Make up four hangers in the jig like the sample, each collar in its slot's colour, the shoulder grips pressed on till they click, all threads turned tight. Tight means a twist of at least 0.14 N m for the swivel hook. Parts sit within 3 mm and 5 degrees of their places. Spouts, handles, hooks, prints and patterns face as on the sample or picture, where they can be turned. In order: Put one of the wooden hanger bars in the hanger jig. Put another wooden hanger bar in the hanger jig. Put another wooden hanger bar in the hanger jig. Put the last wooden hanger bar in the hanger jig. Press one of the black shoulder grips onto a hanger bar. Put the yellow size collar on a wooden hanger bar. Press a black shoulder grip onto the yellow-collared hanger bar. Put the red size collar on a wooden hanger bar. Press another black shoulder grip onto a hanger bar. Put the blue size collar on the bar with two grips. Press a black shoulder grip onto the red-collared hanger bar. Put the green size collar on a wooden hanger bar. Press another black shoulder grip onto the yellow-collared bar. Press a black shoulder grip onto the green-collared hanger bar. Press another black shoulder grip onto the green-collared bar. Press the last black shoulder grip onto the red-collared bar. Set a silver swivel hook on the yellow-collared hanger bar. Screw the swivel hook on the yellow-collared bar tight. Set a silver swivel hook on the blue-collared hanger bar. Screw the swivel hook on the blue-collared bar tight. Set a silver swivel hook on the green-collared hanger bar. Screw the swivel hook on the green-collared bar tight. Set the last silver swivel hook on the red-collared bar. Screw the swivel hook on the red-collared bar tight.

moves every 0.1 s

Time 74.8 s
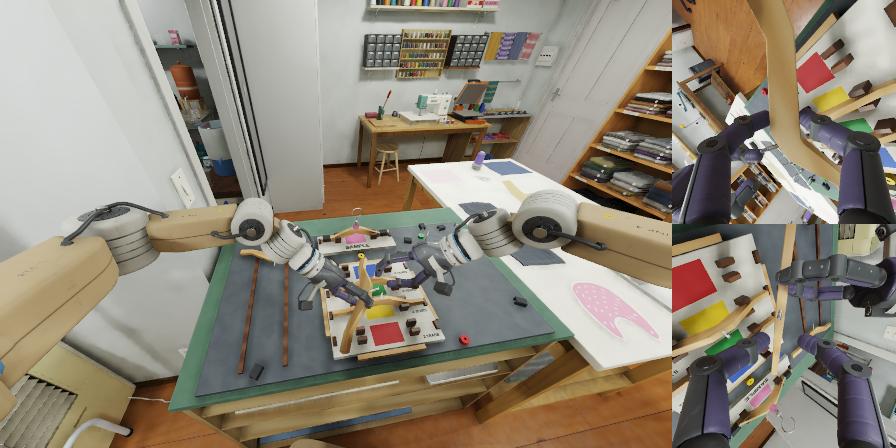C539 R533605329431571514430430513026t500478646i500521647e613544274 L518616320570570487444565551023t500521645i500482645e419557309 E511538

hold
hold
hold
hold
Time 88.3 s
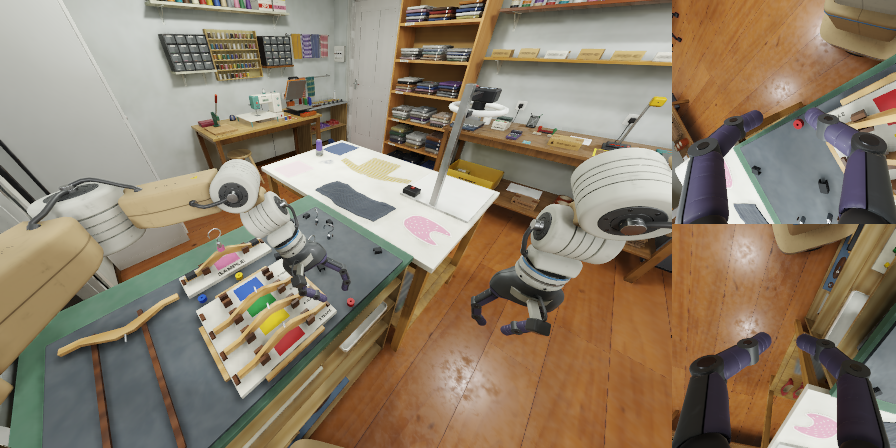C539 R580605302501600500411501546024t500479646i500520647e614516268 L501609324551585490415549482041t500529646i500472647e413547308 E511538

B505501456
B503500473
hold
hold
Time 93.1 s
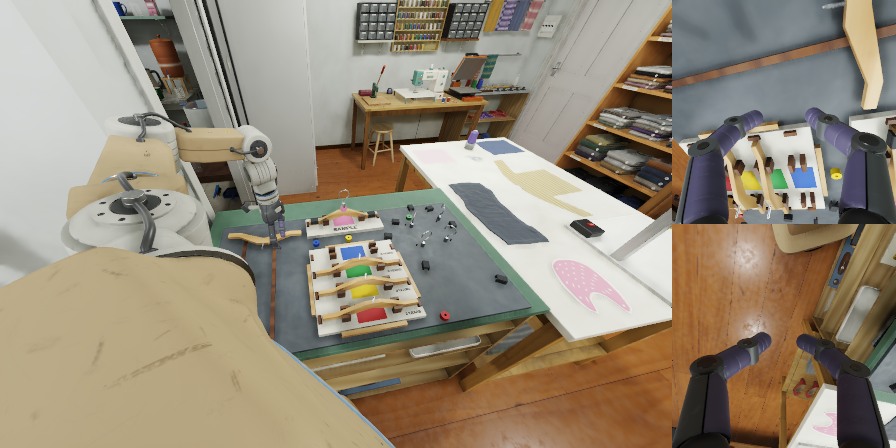C543 R612603237500600499460501592024t500479646i500520647e617514187 L455631372507599491505509599041t500529646i500472647e419541341 E550543

L449511531507516503500
L450512531507516503500
L450514531506515504500
L454514528505513504500
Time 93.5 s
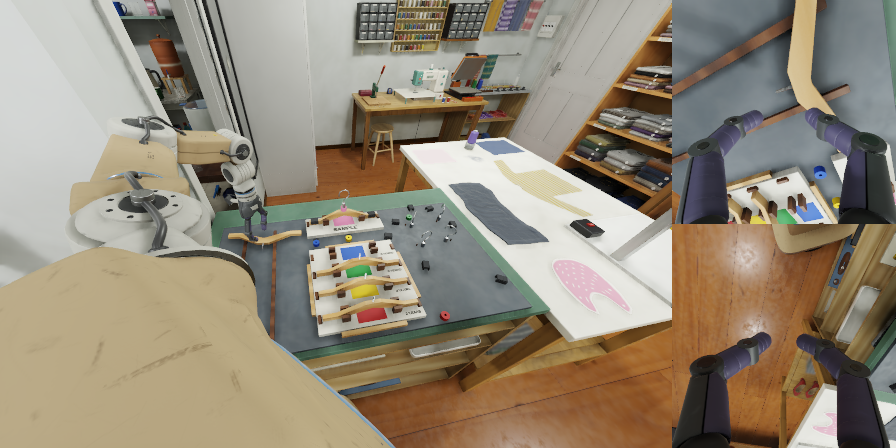C543 R612603237501600499460501592024t500479646i500520647e617514187 L434637385502600497526502597041t500529646i500472647e418541341 E550543

L467512520504508503500
L480509513503504501500
L491505505
hold
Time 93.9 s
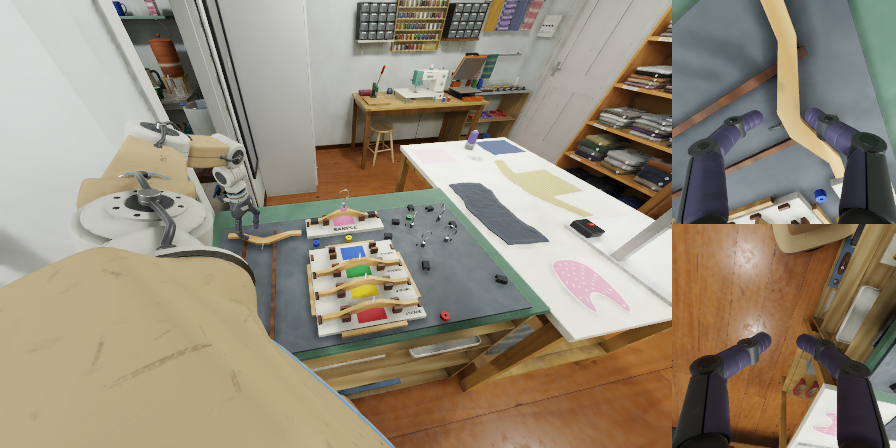C543 R612603236500600499460501592024t500479646i500520647e617514186 L426641390500600500531500595041t500529646i500472647e421544343 E550543

L501498499
hold
hold
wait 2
L501498498
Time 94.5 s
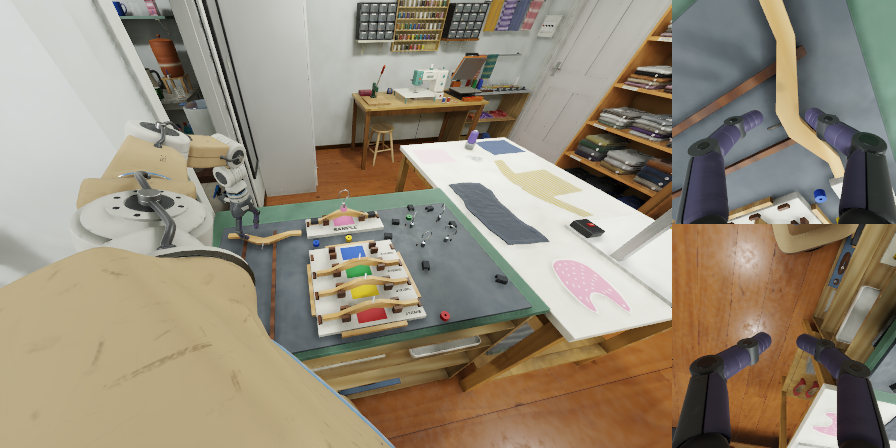C543 R612603236500600499460501592024t500479646i500520647e617514187 L426641391500600500531500595041t500529646i500472647e421544343 E550543

L502498497
hold
hold
hold
L501505500500501500500
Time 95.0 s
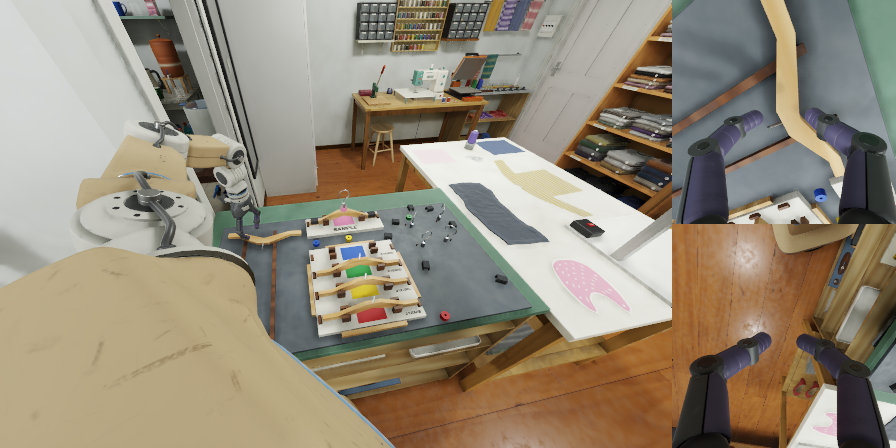C543 R612603236500600499460501592024t500479646i500520647e617514187 L427640390500600500531500595041t500529646i500472647e421544343 E550543

L502513501500502500500
L503521501
L501524499500501501500
L500520498
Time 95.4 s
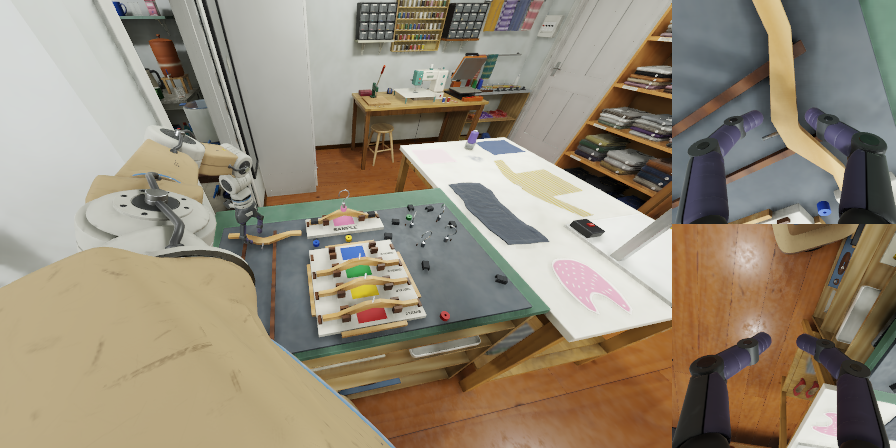C543 R612603236500600499460501592024t500479646i500520647e617514187 L428649391500600500533500594041t500529646i500472647e426548345 E550543

L500512498
L500505498
hold
hold
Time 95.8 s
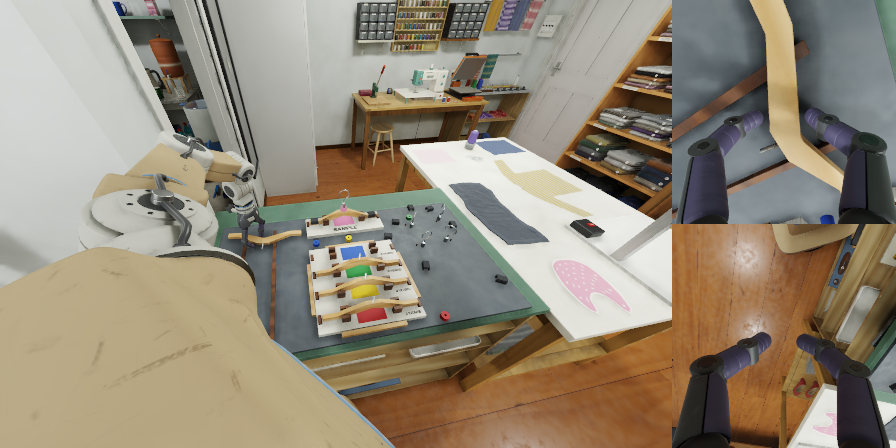C543 R612603236500600499460501592024t500479646i500520647e617514187 L428653391499600500533500594041t500529646i500472647e427550345 E550543

hold
hold
hold
L499497499
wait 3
L500499498t500489500i500511500
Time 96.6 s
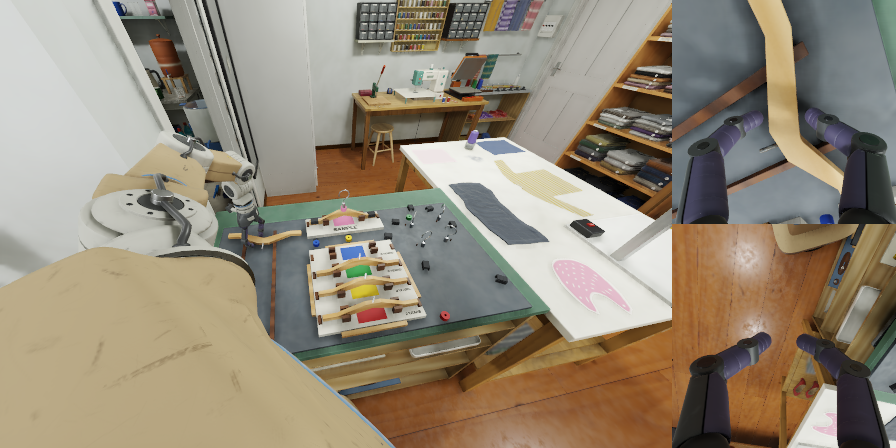C543 R612603236500600499460501592024t500479646i500520647e617514187 L427652391500600500533500594041t500529646i500472647e427550345 E550543

Lt500493498i500509498
L500499498t500496500i500504500
Lt500497499i500504499
Lt500486496i500518494
